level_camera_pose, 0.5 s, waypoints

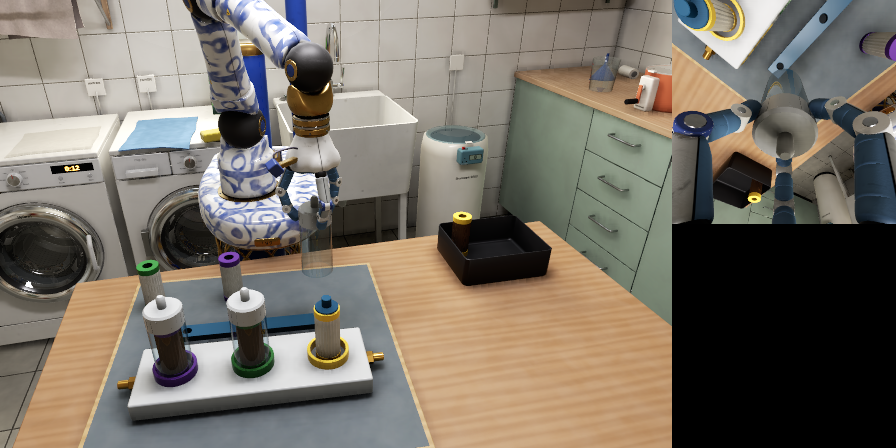R -45 407 800, 0 100 -1, -36 1 93, 51, tips 0 -32 146, 29 17 146, -30 17 146. Base. Camera 1507, -1 47 88, 100 2 0
R489602450500600499464501593051t500500500i500500500m500500500 B500500500

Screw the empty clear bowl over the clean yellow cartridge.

R492585423499600499456500590036t500520493i475485489m525485489
